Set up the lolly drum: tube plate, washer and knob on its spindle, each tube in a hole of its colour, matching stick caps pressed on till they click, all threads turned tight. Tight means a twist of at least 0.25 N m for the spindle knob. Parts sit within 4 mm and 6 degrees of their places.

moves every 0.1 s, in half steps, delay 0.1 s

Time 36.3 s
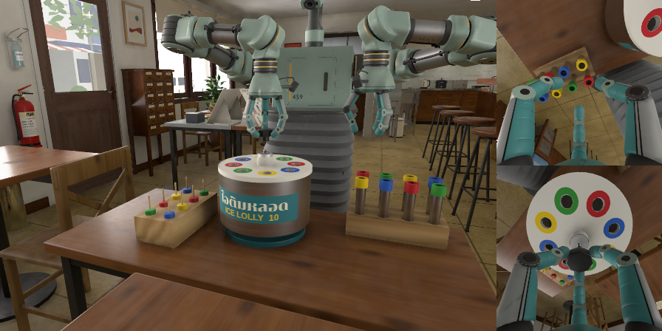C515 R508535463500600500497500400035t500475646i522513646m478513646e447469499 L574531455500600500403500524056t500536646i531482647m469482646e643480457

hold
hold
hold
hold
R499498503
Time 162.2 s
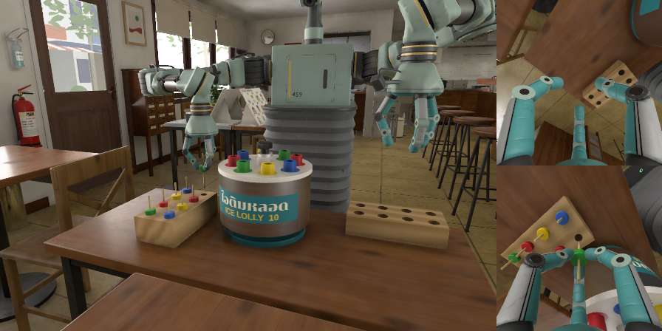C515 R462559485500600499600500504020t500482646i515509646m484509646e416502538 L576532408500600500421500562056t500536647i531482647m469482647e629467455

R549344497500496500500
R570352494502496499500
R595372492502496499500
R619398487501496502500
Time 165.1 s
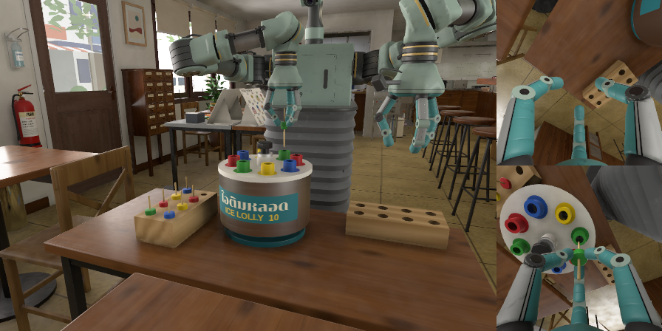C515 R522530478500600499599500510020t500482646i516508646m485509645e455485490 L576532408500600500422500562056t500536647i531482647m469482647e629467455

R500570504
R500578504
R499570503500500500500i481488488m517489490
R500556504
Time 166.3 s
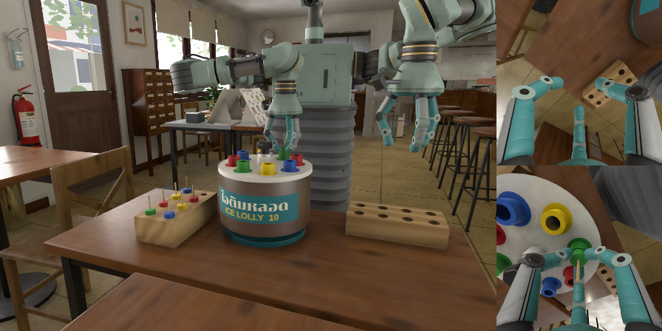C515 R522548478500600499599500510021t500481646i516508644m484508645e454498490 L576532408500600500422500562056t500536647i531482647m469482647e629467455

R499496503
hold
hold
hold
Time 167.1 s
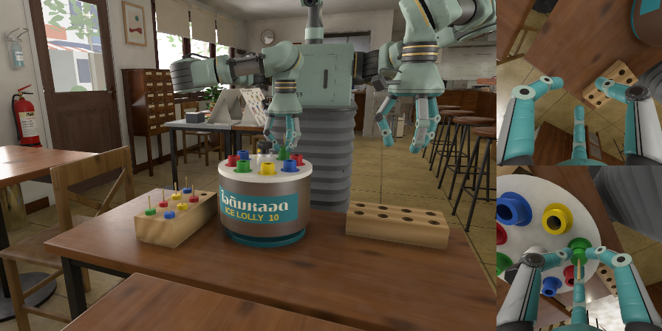C515 R522547478500600500599500510023t500480646i517509646m483509646e454498490 L576532408500600500421500562056t500536647i531482647m469482647e629467455

R499470503t500497499i503502499m497502499
R497446503t500492500i507504500m493504500
R481424506t500486501i512507501m487508501
R460412509i511507501
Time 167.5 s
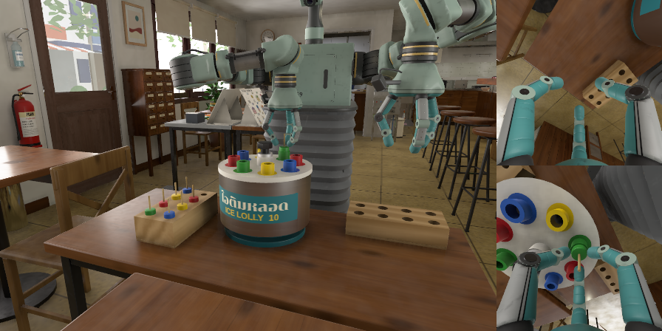C515 R522542478500600500599500510034t500474646i522512645m479512646e454495490 L576532408500600500422500562056t500536647i531482647m469482647e629467455

R419418515
R382434521m496502500
R352454528
R338472530
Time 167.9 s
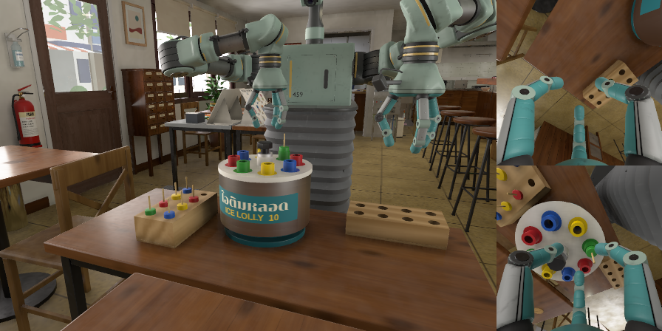C515 R509530480500600499599500510056t500464647i531518646m469518646e445486497 L577532408500600500422500562056t500536647i531482647m469482647e629467455

R334486532
R336498531
R338514530
R341532528501500502500
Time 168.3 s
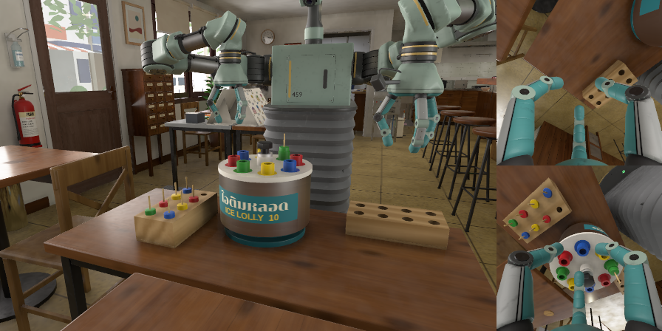C515 R481528484501600500599499510056t500464647i531518646m468518646e425483519 L576532408500600500422500562056t500536647i531482647m469482647e629467455

R351558526
R367586526
R393614520
R418634518
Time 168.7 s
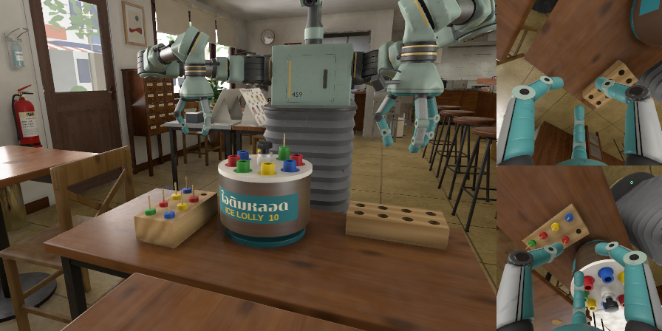C515 R457538488501600500599499510056t500464647i531518646m468518646e414487541 L576532408500600500422500562056t500536647i531482647m469482647e629467455

R448640511
R468634508
R486608504
R495580504
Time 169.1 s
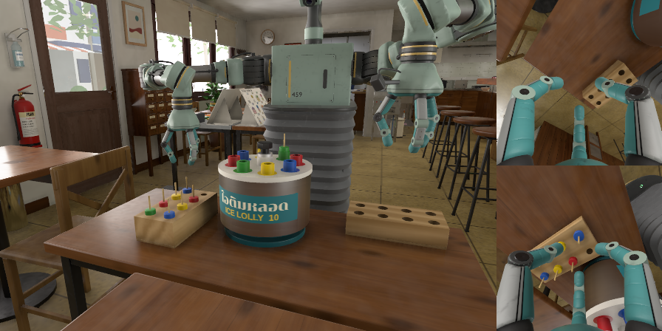C515 R448561490500600501599500510056t500464647i531518646m468518646e412497550 L576532408500600500422500562056t500536647i531482647m469482647e629467455

R501544502
R501520502
hold
hold
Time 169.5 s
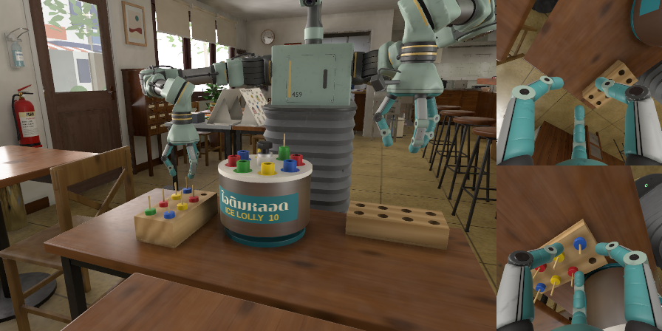C515 R447569490500600500599500510056t500464647i531518646m468518646e412502551 L576532408500600500422500562056t500536647i531482647m469482647e629467455

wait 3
R505496502
hold
R504496500
hold
hold
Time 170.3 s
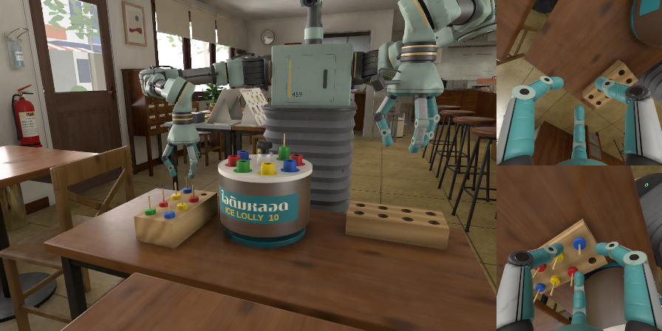C515 R448569490500600500599500510056t500464647i531518646m468518646e412502550 L576532408500600500422500562056t500536647i531482647m469482647e629467455

hold
R503526503t500504500i497498500m503498500
R504556505t500505500i496498500m504498500
R504576505t500505500i496498500
R504574505t500505500i496498500m504498500
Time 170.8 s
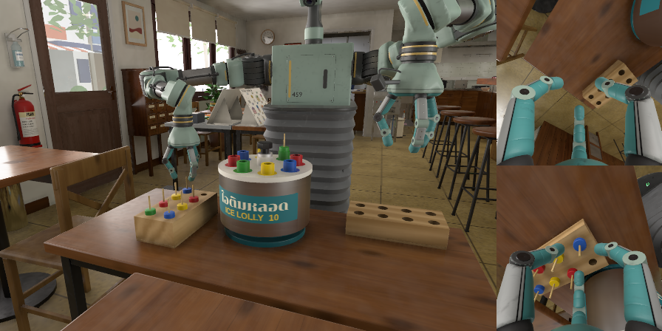C515 R448573490500600500599500510052t500467647i529517646m470517646e412503550 L576532408500600500422500562056t500536647i531482647m469482647e629467455

R503550503t500503500i497498500m504498500
Rt500504499i495497499m505497499
R501506502t500501500i499499500m502499500
Rt500505498i495497498m505497498
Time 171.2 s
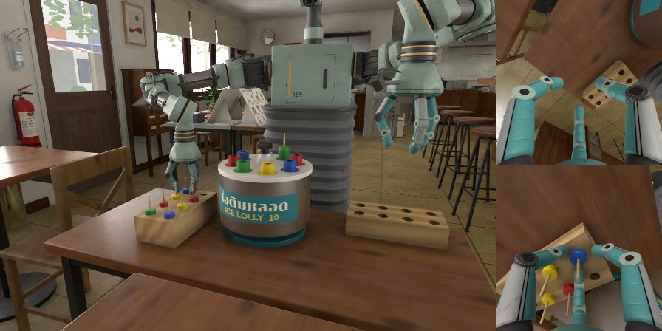C515 R448583490500600500599500510042t500472646i525515646m475515646e413508549 L576532408500600500422500562056t500536647i531482647m469482647e629467455

Rt500510497i489494496m511494496
Rt500512496i486492494m514492494
Rt500495502i504502502m496502502
Ri509505504m491505504
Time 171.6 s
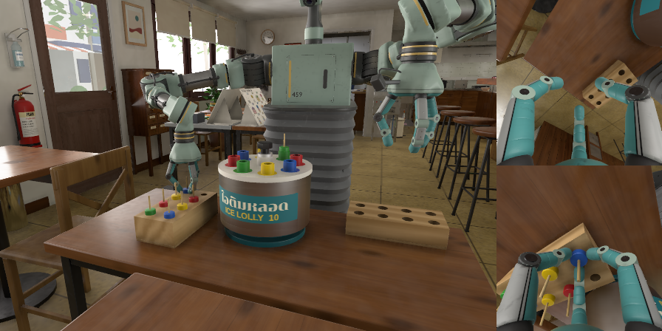C515 R448583490500600500599500510023t500480644i517510643m483510643e413508550 L576532408500600500422500562056t500536647i531482647m469482647e629467455

Rt500496502i504502503m496502503
Rt500506498i491495497m509495497
Rt500515495i482490492m518490492
Rt500515494i481489490m519489490
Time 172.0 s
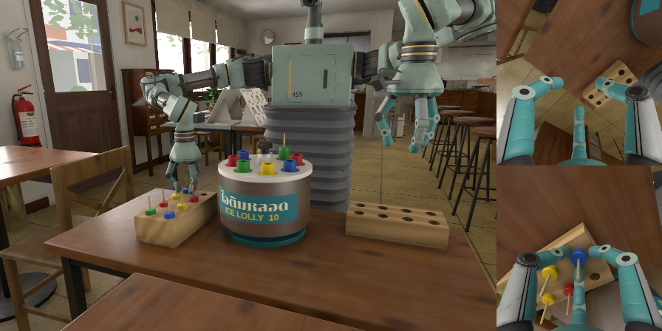C515 R448583490500600500599500510032t500476646i520512646m479512646e413508550 L576532408500600500422500562056t500536647i531482647m469482647e629467455

Rt500513495i485491492
Rt500512495
R503494501m514492493
R503474501
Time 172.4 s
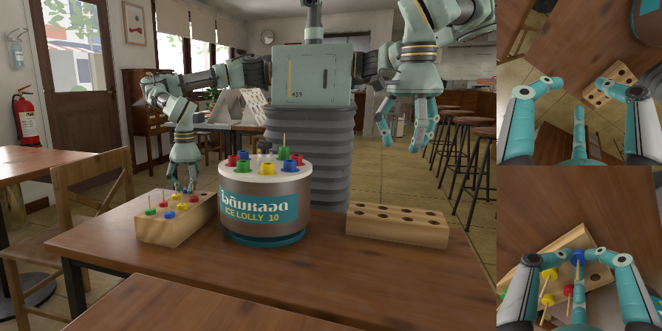C515 R448583490500600500599500510021t500481644i515509644m485509644e413508550 L576532408500600500422500562056t500536647i531482647m469482647e629467455

R503448501
R501410502e494458501
R503380501e492444502
R506356499
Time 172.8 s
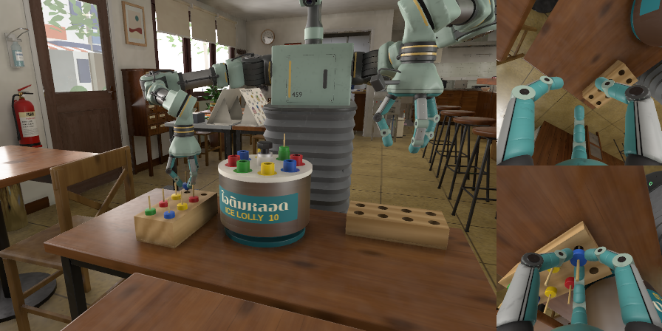C515 R448577490500600500599500510021t500481645i515509644m485509644e413505550 L576532408500600500422500562056t500536647i531482647m469482647e629467455

R514342496
R524338491
R536338483
R552346474
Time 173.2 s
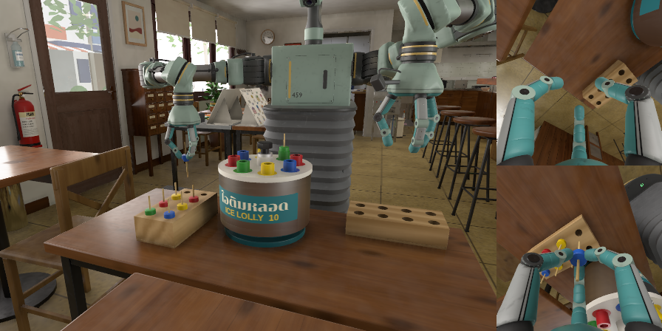C515 R450552489500600499599500510020t500481644i515509644m485509644e412494549 L576532408500600500422500562056t500536647i531482647m469482647e629467455

R569356464
R590374452
R610394443
R626418434
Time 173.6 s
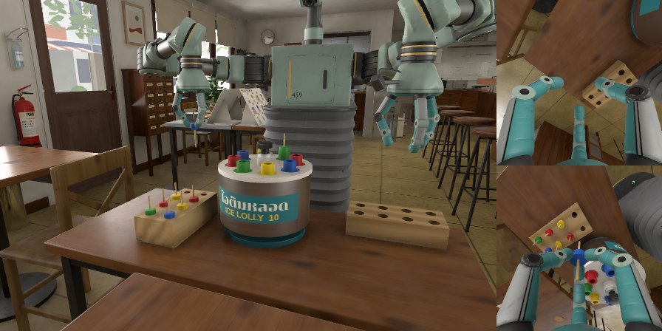C515 R459529484500600500599500510020t500481645i515509644m485509644e416483537 L576532408500600500422500562056t500536647i531482647m469482647e629467455

R634442428
R641466424
R645482423
R647496422
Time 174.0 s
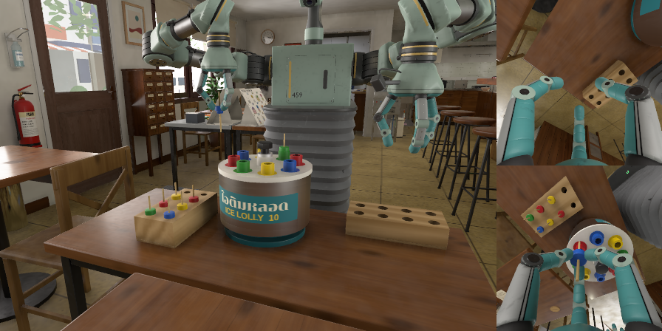C515 R480518472500600500599500510020t500481645i515509644m485509644e428476516 L576532408500600500422500562056t500536647i531482647m469482647e629467455

R645504423
R645512423
R640520425
R622534435
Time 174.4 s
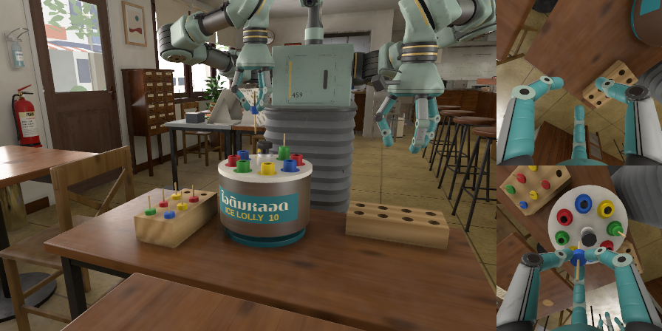C515 R504518459500600501599500510020t500481645i515509644m485509644e448475496 L576532408500600500422500562056t500536647i531482647m469482647e629467455

R598546449
R561554470
R530552484
R509536496
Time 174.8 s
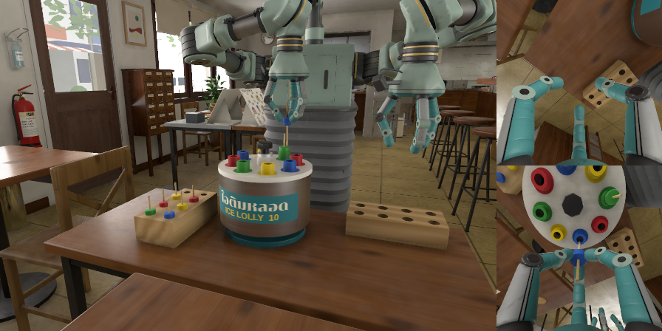C515 R522525449499600501599501510020t500481645i515509644m485509644e464478486 L577532408500600500422500562056t500536647i531482647m469482647e629467455

R501518502
Ri487492493m514491492
hold
hold
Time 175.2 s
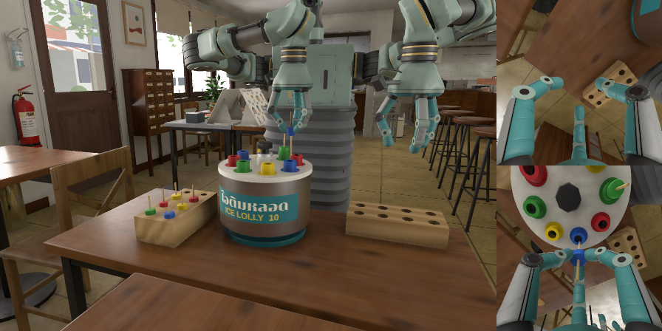C515 R523530448500600500599500510020t500481645i515509644m485509644e465482485 L576532408500600500422500562056t500536647i531482647m469482647e629467455

hold
hold
R495498504
hold
R495498504
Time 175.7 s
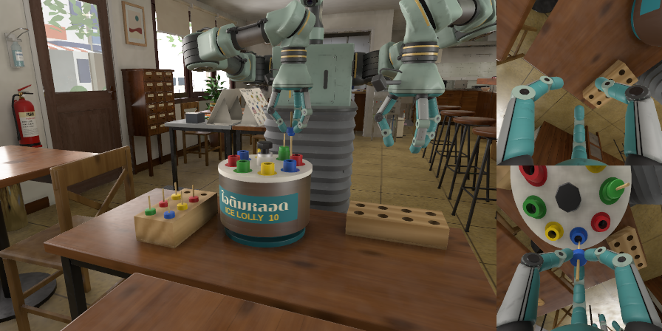C515 R523530448500600500599500510021t500481645i515509644m485509644e465482485 L576532408500600500422500562056t500536647i531482647m469482647e629467455

hold
hold
hold
R497520503
R497544503
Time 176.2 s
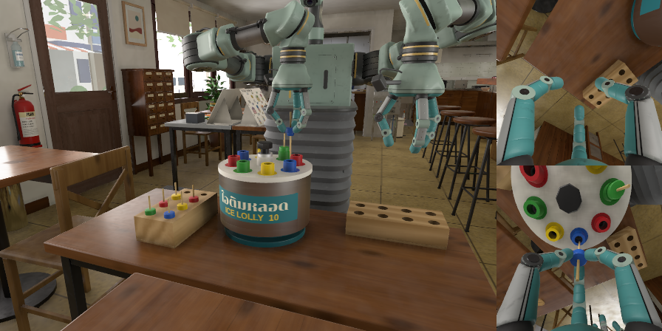C515 R523530448500600500599500510021t500481645i515509644m485509644e464482485 L576532408500600500422500562056t500536647i531482647m469482647e629467455

R495570504
R497580503
R497572503
R499556503
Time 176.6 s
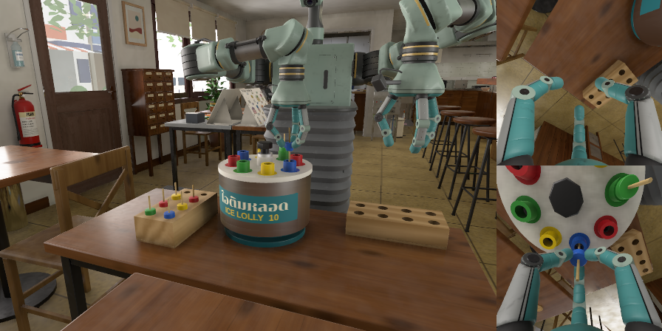C515 R523541448500600500599500510021t500481645i515509644m485509644e463489485 L576532408500600500422500562056t500536647i531482647m469482647e629467455

R499540503
R499530503
R499526503
R499524503
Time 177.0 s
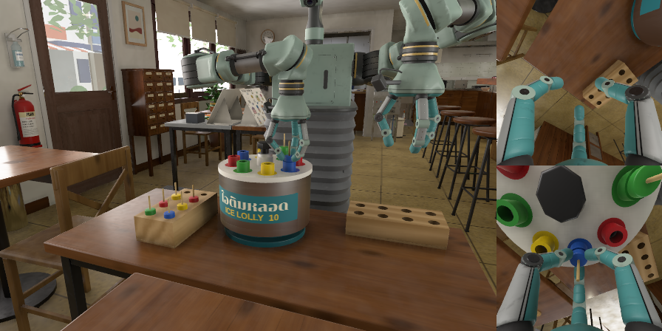C515 R523548448500600500599500510021t500481645i515509644m485509644e463495485 L576532408500600500422500562056t500536647i531482647m469482647e629467455

R499524503
hold
R497508503
R497496503
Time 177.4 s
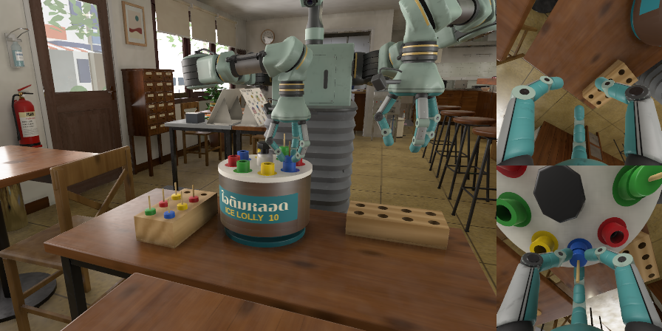C515 R523548448500600499599500510021t500480644i515509643m485509644e463495485 L576532408500600500422500562056t500536647i531482647m469482647e629467455

R497494503
Ri486491492 L499496503
hold
hold
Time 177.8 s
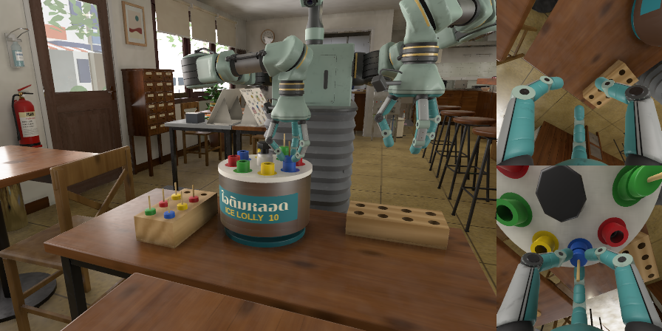C515 R523548448500600500599500510021t500481644i515509644m485509644e463495485 L576532408500600500422500562056t500536647i531482647m469482647e629467455

hold
hold
R500496504t500506498i492495497m507496497
R500494504t500501500i499500500m501500500
R499492503t500499500i501501500m499501500
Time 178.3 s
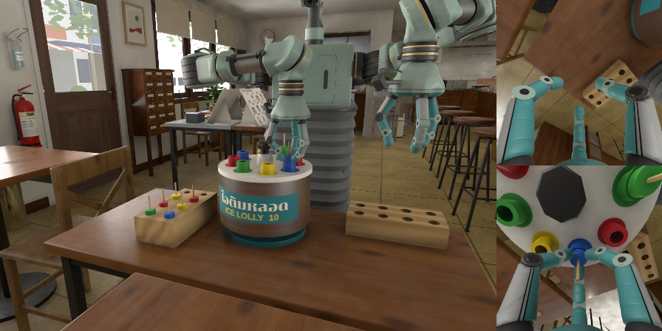C515 R522548448500600500599500510021t500480645i515509644m484509644e463495485 L576532408500600500422500562056t500536647i531482647m469482647e629467455

R499488503t500497500i502501500m498501500
R499466503t500496499i503501499m497501499
R495442504t500491500i508504500m492504500
R478420510t500488501i512507501m488507501
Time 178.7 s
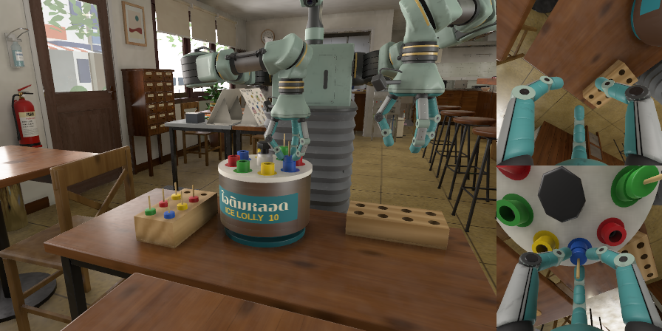C515 R522546448500600500599500510027t500477645i518510644m482511644e463493485 L576532408500600500422500562056t500536647i531482647m469482647e629467455

R454412519i511506502m489506502
R411426532t500493501i508505502m492504502
R373450545m496502501
R347474555
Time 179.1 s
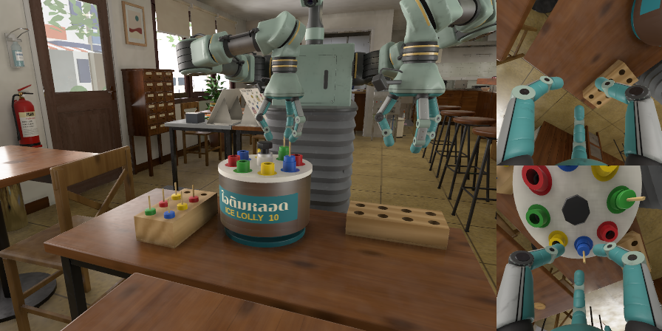C515 R516533450500600500599500510052t500466646i529517646m471517646e458484488 L577532408500600500422500562056t500536647i531482647m469482647e629467455

R336490560
R332502561i501500500
R334514560
R341538557
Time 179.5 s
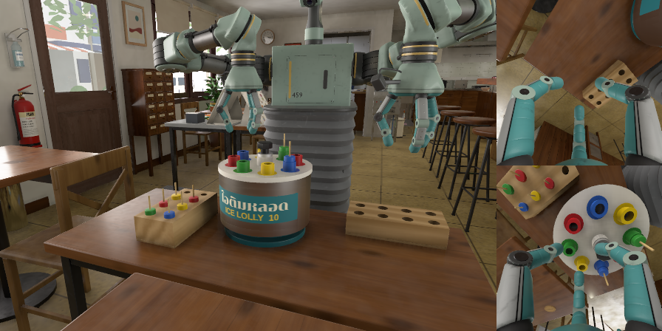C515 R490531459500600499599500510056t500464646i531518647m469518646e437483504 L576532408500600500422500562056t500536647i531482647m469482647e629467455

R353564554
R376600546
R400626537
R433640526
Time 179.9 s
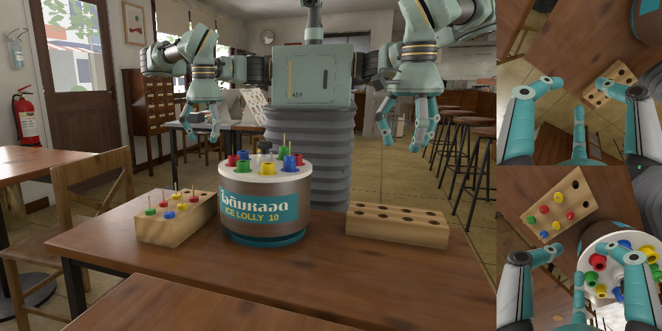C515 R466540467500600500599500510056t500464646i531518647m469518646e422488523 L576531408500600500421500562056t500536647i531482647m469482647e629467455

R459640516
R481616511
R494586505
R499550503
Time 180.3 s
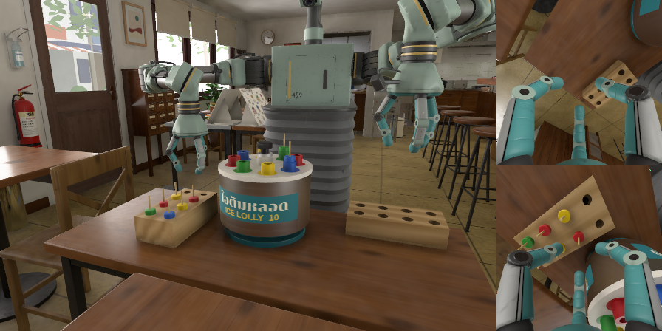C515 R456563471500600500599500510056t500464646i531518647m469518646e419500530 L576532408500600500422500562056t500536647i531482647m469482647e629467455

hold
hold
hold
hold
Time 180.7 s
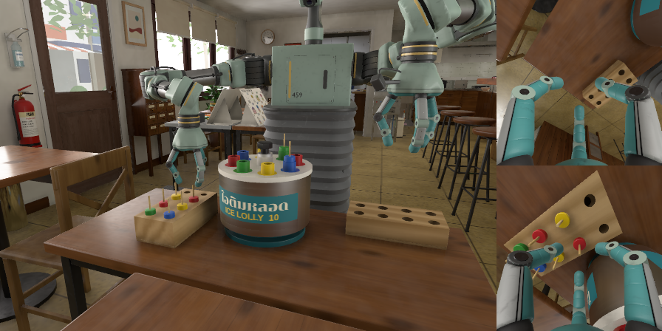C515 R456569471500600500599500510056t500464646i531518647m469518646e419503530 L576532408500600500422500562056t500536647i531482647m469482647e629467455

hold
hold
R503496501
R504496500
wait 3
R503526503t500503500i496498500m503498500
